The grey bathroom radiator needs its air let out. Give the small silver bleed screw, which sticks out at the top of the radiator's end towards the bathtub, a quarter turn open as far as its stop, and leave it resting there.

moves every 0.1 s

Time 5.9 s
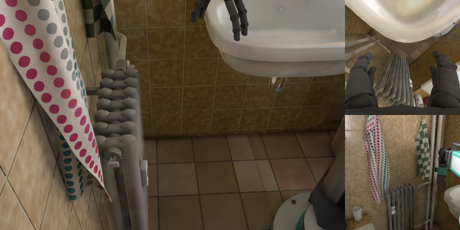C543 R532613464500600500575500433126t518426647i518574647m482574647r482426647e554551453

Rt500501500i500499500m500499500r500501500
R500500500501504501500t500509500i500491500m500491500r500509500
R500500499503510501500t500512500i500488500m500488500r500512500
R499499497506517502500t500511500i500489500m500489500r500511500
R498499494509523504500t500507499i500490499m500490499r500510499
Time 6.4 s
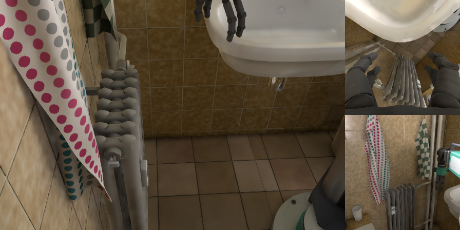C543 R532613464499600505564505423108t518438647i518562647m482562647r482438647e555551450

R496497489510530507500t500506500i500489500m500489500r500511500
R492495483511537511500t500505500i500489500m500489500r500511500
R489493476512540514500t500506500i500488500m500488500r500512500
R487491471512541516500t500507500i500489500m500489500r500511500
R484489466510540518500t500508500i500489500m500489500r500511500
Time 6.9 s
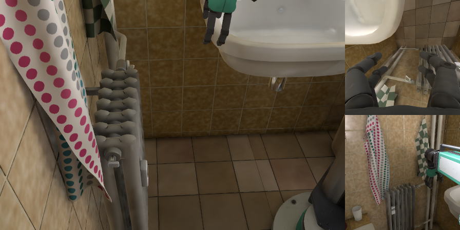C543 R526609454490594531496531405081t518448647i518545647m482545647r482455647e557551428

R481488461509539521500t500509500i500488500m500488500r500512500
R479485457509538523500t500509500i500488500m500488500r500512500
R477484455508536525500t500509500i500489500m500489500r500511500
R476483453507535527500t500511500i500495500m500495500r500505500
R475481451506533529500t500512500i500496500m500496500r500504500
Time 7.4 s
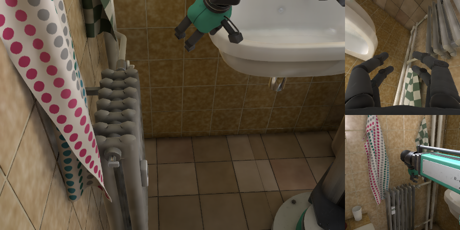C543 R513599428481578559419521445049t518464647i518530647m482530647r482470647e551551397

R475480450506530530500t500503500i500494499m500494499r500506499
R475480450505528530500t500510497i500481494m500481494r500519494
R475479450504526531500t500504499i500496499m500496499r500504499
R475478451504524532500t500512498i500490497m500490497r500510497
R476478452503522533500t500499502i500511503m500511503r500490503
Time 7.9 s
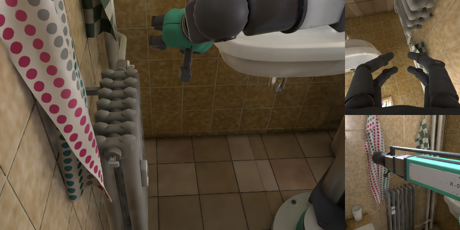C543 R499587400474558577405469492025t518477645i518517644m482517644r482483644e539551364

R476477452503520533500
R476476452503518534500t500495501i500510502m500510502
R475475452503517536500
R476473454503516537500r500498500
R476472454503514538500
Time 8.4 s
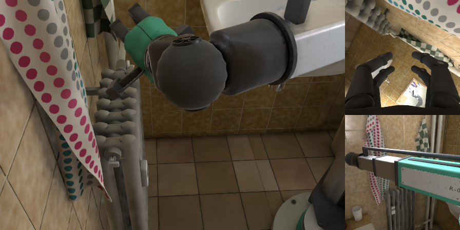C543 R485572374471534589448416515040t518472646i518528646m482528646r482473647e526551333

R479474459502511536500
R482477466502508532500
R486481474502505525500
R490486481501503519500
R495491489501502512500
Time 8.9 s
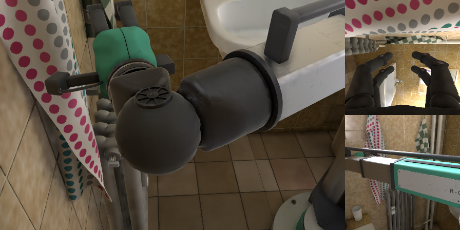C543 R477562359469517593495402517040t518472646i518528646m482528646r482472647e517551314

hold
hold
hold
R499500500
hold
R499500500
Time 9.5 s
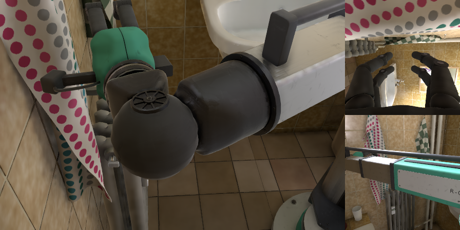C543 R476561358469516594499401516040t518472646i518528646m482528646r482472647e516551313

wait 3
R500501500
R500504500e500504500
R500508500e500508500
R500511500e500512500
R500514500e500514500
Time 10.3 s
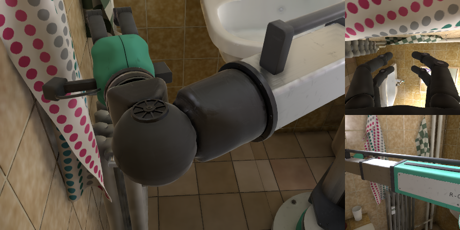C543 R476564358469516594499401516040t518472646i518528646m482528646r482472647e516554313

R500518500e500518500
R500522500e500520500
R500525500e500521500
R500527500e499521501
R500527500e499521501
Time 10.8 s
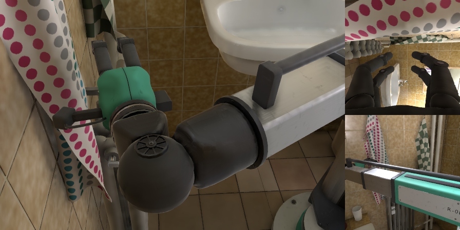C543 R476576358469517594498402517040t518472646i518528646m482528646r482472647e516566313

R500524500e500521500
R500524500e500521500
R500525500e500521500
R500524500e500521500
R500524500e500521500
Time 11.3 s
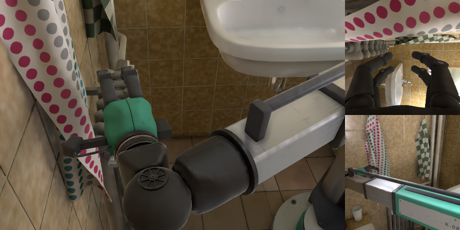C543 R476589358469517594498402518040t518472646i518528646m482528646r482472647e516578313

R500524500e500521500
R500524500e500521500
R500524500e500521500
R500525500e500521500
R500525500e500521500
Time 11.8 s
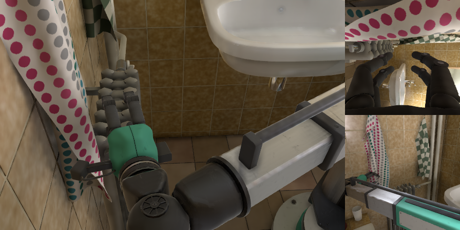C543 R476601358469517594498402518040t518472646i518528646m482528646r482472647e516591313

R500523500e500521500
R500523500e500521500
R500524500e500521500
R500524500e500521500
R500523500e500521500
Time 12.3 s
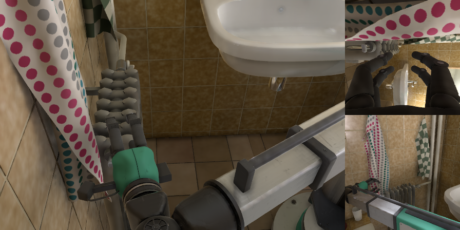C543 R476614358469517594498402518040t518472646i518528646m482528646r482472647e516603313

R500525500e500521500
R500524500e500521500
R500524500e500521500
R500525500e500521500
R500524500e500521500
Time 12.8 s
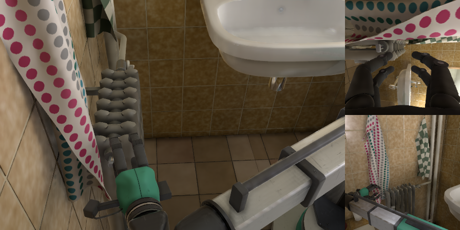C543 R476625358469517594498402518040t518472646i518528646m482528646r482472647e516616313

R500523500e500521500
R500524500e500521500
R500525500e500521500
R500524500e500521500
R500522500e500521500
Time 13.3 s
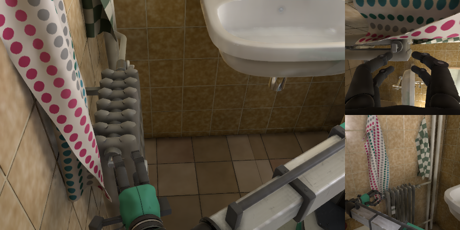C543 R476639358469517594498402518040t518472646i518528646m482528646r482472647e516628313

R500519500e500521500
R500515500e500518499
R500511500e500512500
R500506500e500506500
hold
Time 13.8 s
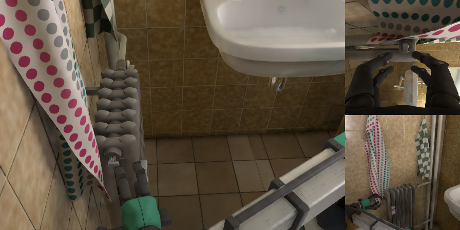C543 R476646358469515594499401516040t518472646i518528646m482528646r482472647e516637313

hold
R498499506t500502500i500498500m500498500r500502500
R495498512501500500500t500504499i500494499m500494499r500507499
R494498515t500503500i500497500m500497500r500503500
R493499516501500500500t500504500i500494499m500494499r500506499
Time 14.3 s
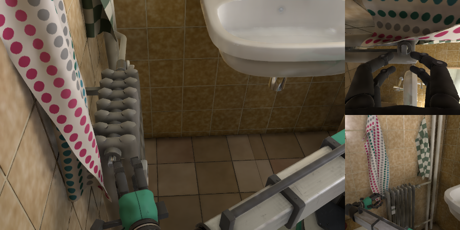C543 R475646362469515594499401515034t518475646i518524646m482524646r482476646e515637317

R494499514t500512497i500483495m500483495r500517495
R495500511t500504501i500496501m500496501r500504501
R497500507t500502501i500499502m500499502r500501502
R498500504t500499501i500501501m500501501r500499501
Rt500509497i500488496m500488496r500512496
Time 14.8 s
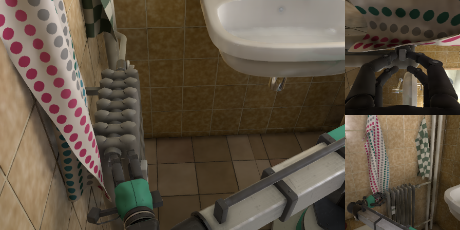C543 R472645367469514594499401515021t518481646i518518646m482517646r482483646e513637322

Rt500501500i500500501m500500501r500499500
Rt500503499i500496499m500496499r500505499
Rt500510496i500484493m500487494r500514494
R500500501t500520490i500470483m500471484r500529484
Rt500522488i500467480m500471482r500529482
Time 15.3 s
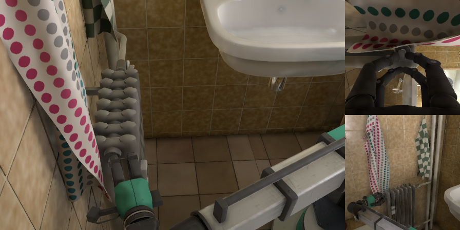C543 R472645368469514594499401514009t518487644i518512644m482506642r482495642e513637322

Rt500523488i500466480m500473483r500527483
Rm500474484
Ri500467481
R500500500502499496500
R500499500503499492500
R499498500505498488500
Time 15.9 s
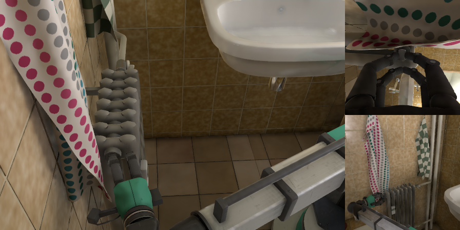C543 R472645368469513594491401511008t519487644i518511644m482505642r482496642e513637322

R499497500507498485500
R499497500507498484500
R499497500507498483500
R498497500507498483500
R498497500507498483500
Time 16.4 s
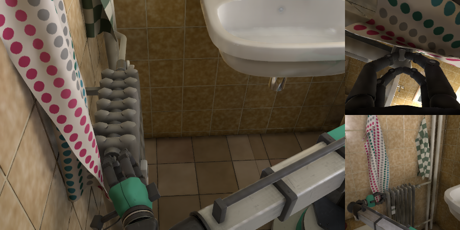C543 R472643368469511595463407498008t519488644i518511645m482505642r482496642e512637322

R498497500507498483500
R498497500507498483500
R497497500507498483500i500466478
R497497500507498483500
R497497500507498483500
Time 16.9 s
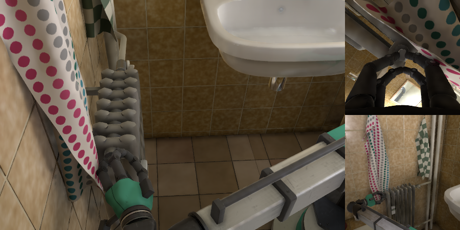C543 R471641367469508595433428484007t519488644i518512645m482505642r482496642e512637321

R497497500507499483500
R496497499507499483500
R496498499507498483500
R496498499507498483500
R496498499507499482500
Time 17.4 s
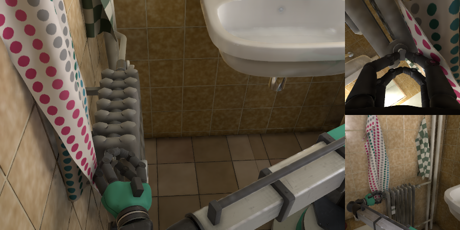C543 R469640367469506595414456475007t519489644i518512646m482505642r482496642e510637321

R495498499507499482500
R495499499507498483500
R495499499506498483500
R495499499506499483500
R495499499506499483500
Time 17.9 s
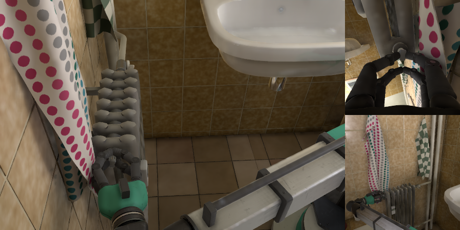C543 R467640366470505595405491470007t519489643i518512646m482505642r482496642e508637320

R495500499506498483500
R495500499506498483500
R495500499506498483500
R496501500505499486500
R497501500503499490500
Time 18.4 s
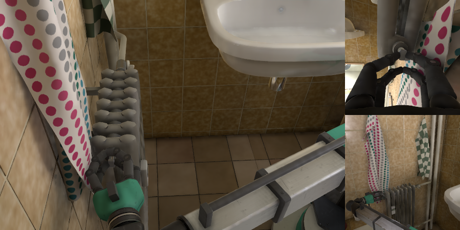C543 R466640366469505595407520469007t520489643i518513646m482505642r482496642e506637320

R498501500502499495500
hold
hold
Rt499519491i500467480m500476486r500524486
Rt499508497i500482490m500491495r500509495
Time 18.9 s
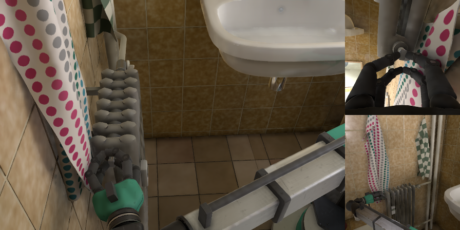C543 R466640366469505595408525469008t520489643i518513646m482505642r482495642e506637320

Rt499495502i500501499m500509503r500491503
Rt499490503i500508500m500515504r500484504
Rt499490503i500509500m500514504
R500500500t499492502i500508501
Rt499498501i500503501
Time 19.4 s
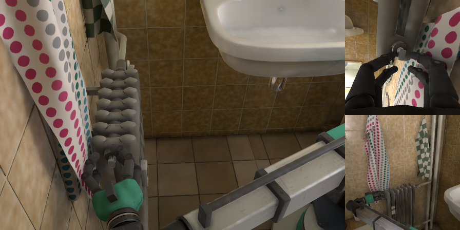C543 R465640366469505595408525469028t519477647i518522646m482520647r482480646e506637320

hold
Ri500499500
Rt500501500
R500500499t500499500i500501500m500502500r500497500
R501500498
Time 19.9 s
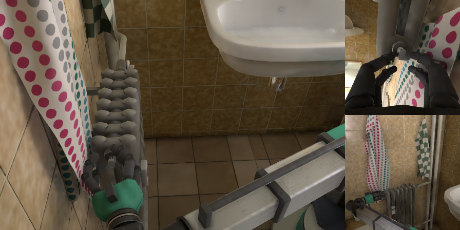C543 R465640366469505595408525469028t518478647i518522647m482521647r482478646e506637319

R503500494t500496499i500505500m500505500r500495500
R505500489500499500500i500504500
R510501482500497500500t500495500i500505500m500505500r500495500
R516500474500496500500r500497500
R521500471500496500500t500496500i500504500m500504500r500496500
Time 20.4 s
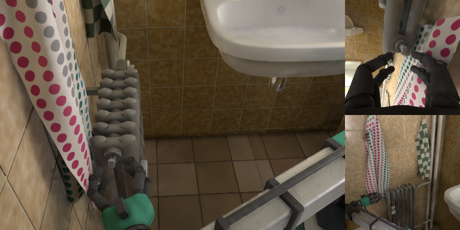C543 R471640356465505593410525464039t518472647i518528647m482527647r482472647e512637313

R523500474500495500500
R521500480500495500500t500497500i500503500m500503500r500497500
R515500487500497500500
R508500493t500499500
hold
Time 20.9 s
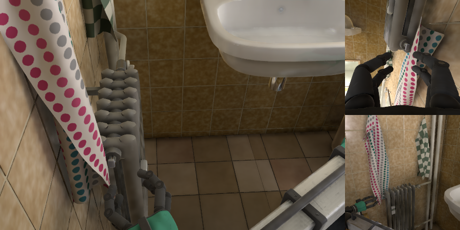C543 R479640347459505591412525459046t518469647i518531647m482530647r482469647e524637306

R500500500500500500500
hold
hold
hold
hold
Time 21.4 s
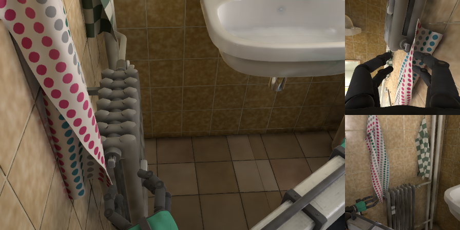C543 R479640348459505591412525459046t518469647i518531647m482531647r482469647e524637306

R501500500
hold
hold
hold
hold
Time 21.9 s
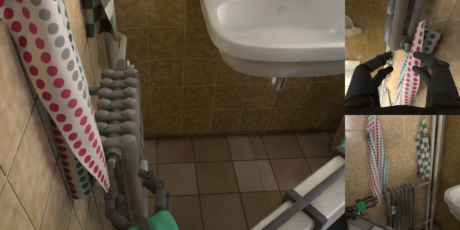C543 R479640348459505591412525459046t518469647i518531647m482531647r482469647e525637306

hold
hold
hold
hold
hold
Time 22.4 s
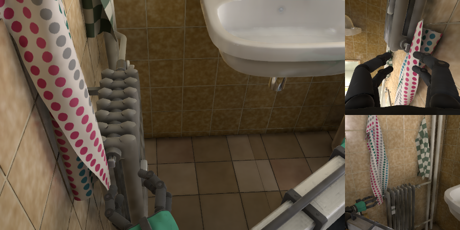C543 R479640348459505591412525459046t518469647i518531647m482531647r482469647e525637306

hold
hold
hold
hold
hold
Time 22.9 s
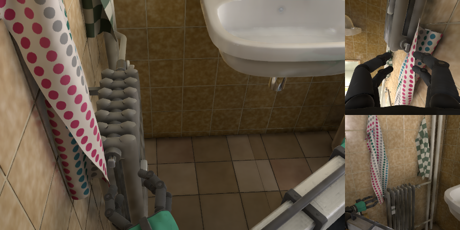C543 R479640348459505591412525459046t518469647i518531647m482531647r482469647e525637306

hold
hold
hold
hold
hold
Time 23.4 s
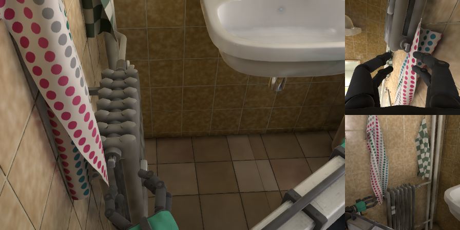C543 R479640348459505591412525459046t518469647i518531647m482531647r482469647e525637306

hold
hold
hold
hold
hold
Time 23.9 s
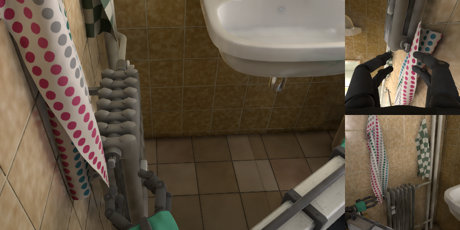C543 R479640348459505591412525459046t518469647i518531647m482531647r482469647e525637306

hold
hold
hold
hold
hold
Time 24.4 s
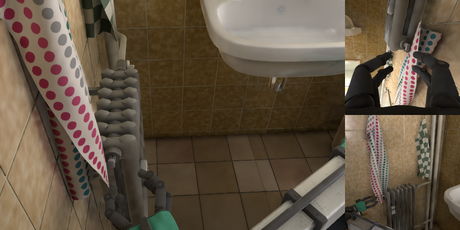C543 R479640348459505591412525459046t518469647i518531647m482531647r482469647e525637306

hold
hold
hold
hold
hold
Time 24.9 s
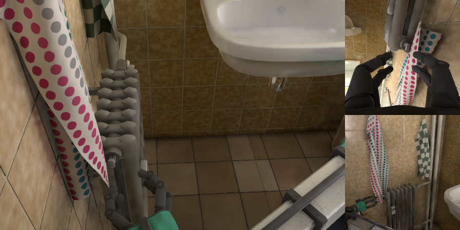C543 R479640348459505591412525459046t518469647i518531647m482531647r482469647e525637306

done
